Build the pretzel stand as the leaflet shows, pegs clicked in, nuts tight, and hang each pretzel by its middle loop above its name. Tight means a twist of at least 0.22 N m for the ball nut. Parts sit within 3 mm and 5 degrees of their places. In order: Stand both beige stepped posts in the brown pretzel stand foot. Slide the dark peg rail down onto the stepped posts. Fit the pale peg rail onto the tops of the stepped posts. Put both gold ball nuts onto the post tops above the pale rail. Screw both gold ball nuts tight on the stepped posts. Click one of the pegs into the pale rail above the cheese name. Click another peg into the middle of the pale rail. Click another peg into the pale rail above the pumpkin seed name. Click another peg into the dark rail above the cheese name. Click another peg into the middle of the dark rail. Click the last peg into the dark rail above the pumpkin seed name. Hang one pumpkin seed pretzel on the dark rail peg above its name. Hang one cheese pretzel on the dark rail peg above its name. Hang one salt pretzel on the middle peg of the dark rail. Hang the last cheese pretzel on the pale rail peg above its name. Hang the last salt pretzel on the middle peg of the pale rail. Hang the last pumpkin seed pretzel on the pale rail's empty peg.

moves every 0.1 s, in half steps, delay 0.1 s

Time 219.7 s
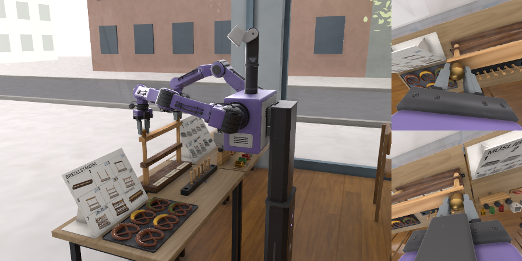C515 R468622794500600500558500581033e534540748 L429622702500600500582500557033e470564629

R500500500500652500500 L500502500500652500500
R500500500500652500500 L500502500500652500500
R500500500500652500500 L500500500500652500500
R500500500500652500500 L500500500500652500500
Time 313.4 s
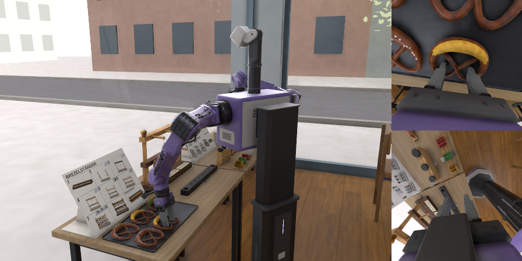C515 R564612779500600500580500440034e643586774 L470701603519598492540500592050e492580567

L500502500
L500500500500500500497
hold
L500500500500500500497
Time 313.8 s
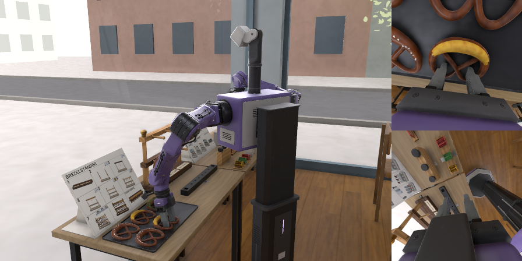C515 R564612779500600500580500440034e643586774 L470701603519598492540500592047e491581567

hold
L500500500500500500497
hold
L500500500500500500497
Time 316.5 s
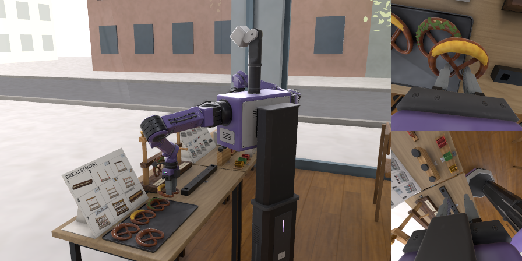C515 R564612779500600500580500440034e643586774 L468688660496600494544508590033e457588594

L527486664527502545500e440518691
L534484665529502548500
L538482665531502549500
L539480663531502549500
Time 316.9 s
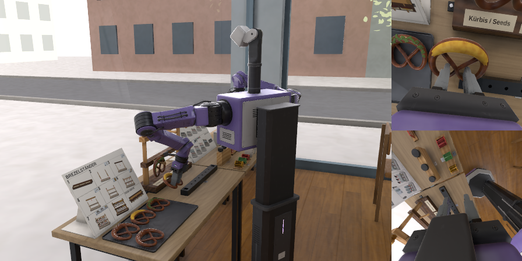C515 R564612779500600500580500440034e643586774 L471686687471596506543507590033e445590625

L542480662530502551500
L542478662532502552500
L544478661531502554500
L543476658529500553500
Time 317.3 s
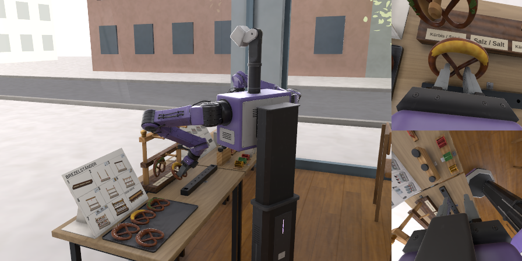C515 R564612779500600500580500440034e643586774 L477683713445581522543504590033e449594660

L543474658529500553500
L543474656528500552500
L541474655528500552500
L534476651526498551500
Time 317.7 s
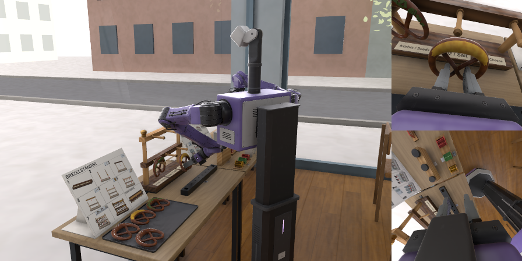C515 R564612779500600500580500440034e643586774 L484679739424556533541502591033e468597687

L526476645525498548500
L510478619520498541500
L494482587514500530500
L488490550507500517500
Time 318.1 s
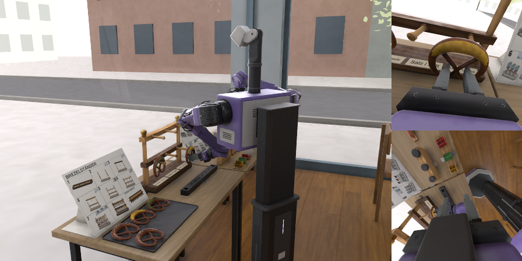C515 R564613779500600500580500440034e643586774 L489675763412529538540500592033e491603700

hold
hold
hold
hold
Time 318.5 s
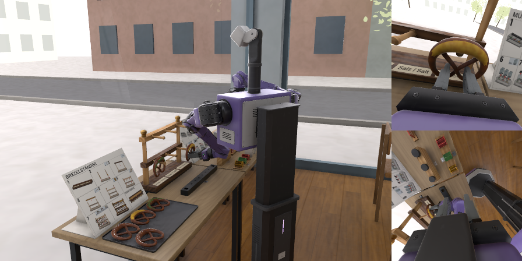C515 R564612779500600500580500440034e643586774 L488674770410521539539500592033e497606701

hold
hold
L481500506
L463498515497498501500
L446500522
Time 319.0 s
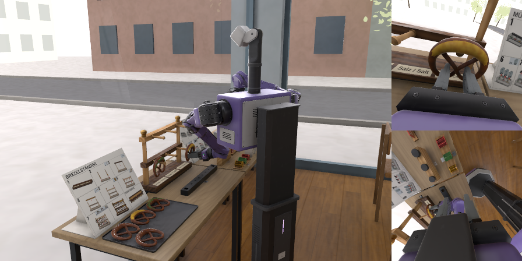C515 R564612779500600500580500440034e643586774 L487674770410521539540500592033e496606701

L441500524
L439504523
L444504521
L459510515
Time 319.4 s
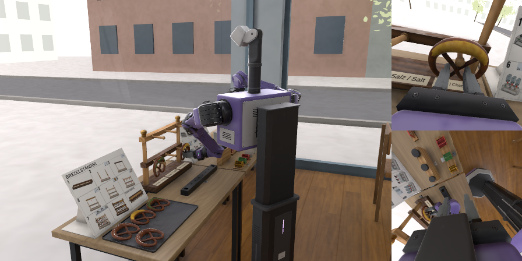C515 R564613779500600500580500440034e643586774 L478674774410521538539501592033e493607700

L475512510
L488512505
hold
hold
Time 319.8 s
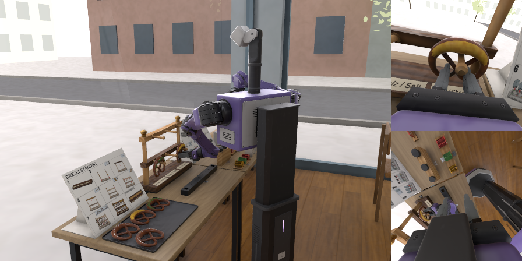C515 R564612779500600500580500440034e643586774 L472676776410521538539501592033e493610698

hold
L501500498500500500514
hold
hold
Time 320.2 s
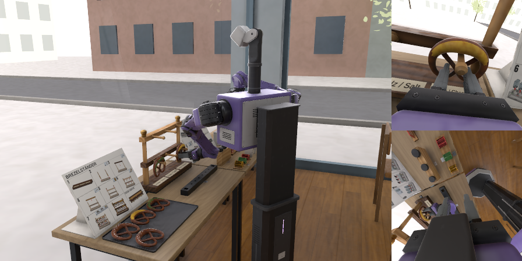C515 R564612779500600500580500440034e643586774 L472676776410521538539501592047e493610698

hold
L503498499
L522494491
L542490479499500497500
L554494455496500491500
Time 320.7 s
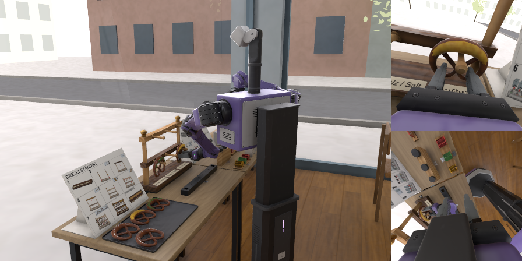C515 R564612779500600500580500440034e643586774 L474676775410521538539501592047e493610698

L547504429489500481500
L521522396483498467500
L495538368476498454500
L471546349473496446500
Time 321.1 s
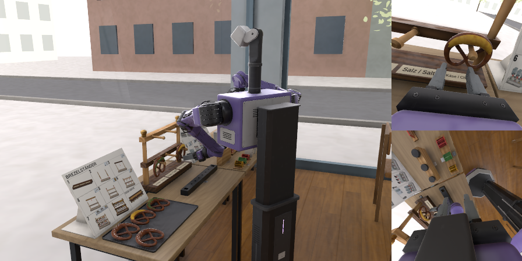C515 R565613779500600500580500440034e643586774 L481677763413534536539502592047e487604698

L459546341472496444500
L456540339474496444500
L457536337473498446503
L457530335476498450500
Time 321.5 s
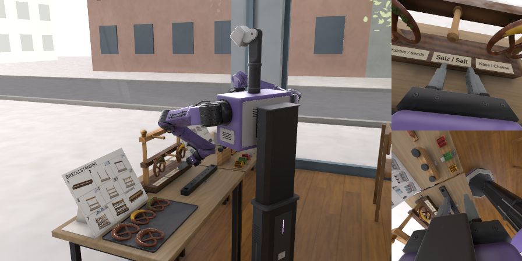C515 R564612779500600500580500440034e643586774 L474685738428563528539504592047e465599683

L458524334478498451500
L461518333479496453500
L464512332480496456500
L466508331480496459500
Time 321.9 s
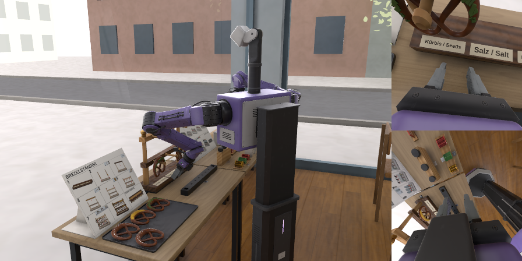C515 R564612779500600500580500440034e643586774 L468689711448584517540506592050e448596656

L469508330482498460500
L474506330483498462500
L475506331485498463500
L475508331486498466500
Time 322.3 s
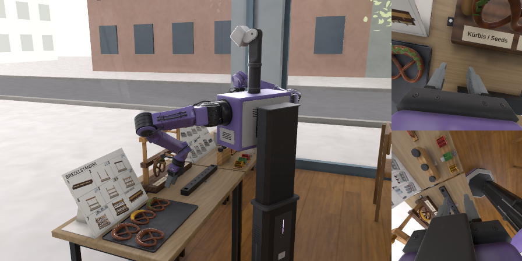C515 R564612779500600500580500440034e643586774 L462690683468594508540506591050e445591623

L475508331487498469500
L478508330487498469500e609478333
L481506329488496471500
L481504329488498474500
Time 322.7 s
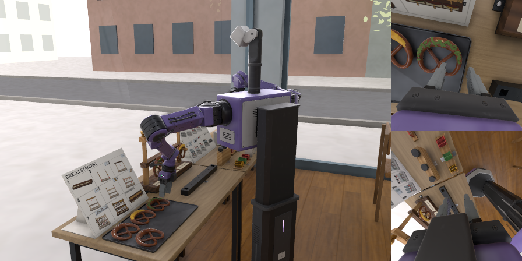C515 R564612778500600500580500440034e643586774 L459691656486599501540505591050e459588591

L482502330490498475500
L484496331491500478500
L487492330493498479500
L490488329494500481500
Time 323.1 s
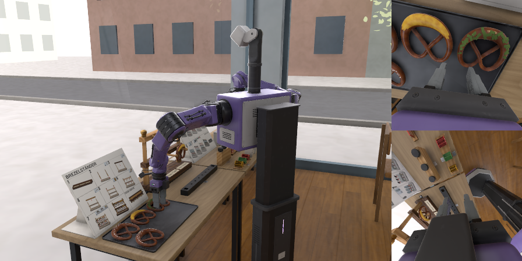C515 R564612779500600500580500440034e643586774 L456691628500600495540504592050e478582574

L490486329496500482500
L491486330495500484500
L492486333496500485500
L494490338496500485500e532472494
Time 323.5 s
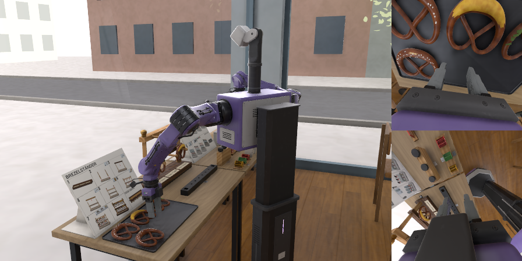C515 R564612779500600500580500440034e643586774 L454689600510599493540502592050e491574567

L499496347498500486500
L502508376498500490500
L506518409499500493500
L504516448
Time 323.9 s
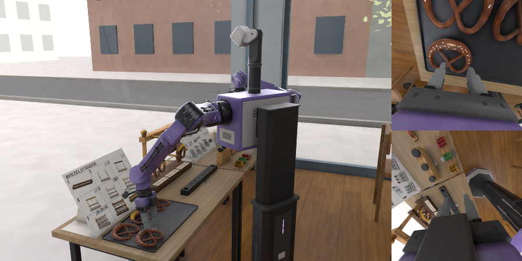C515 R564612779500600500580500440034e643586774 L454689576518598492540500592050e496571566

L504510475
hold
hold
hold
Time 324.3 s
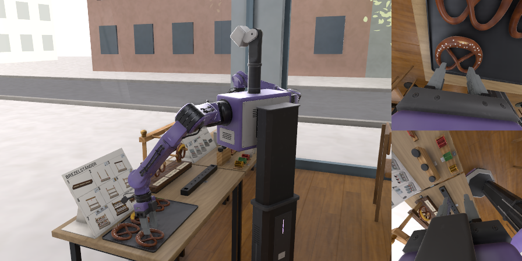C515 R564612779500600500580500440034e643586774 L454691572519598492540500592050e496572566

hold
L504522500
L507544499
L510558498
L510554498
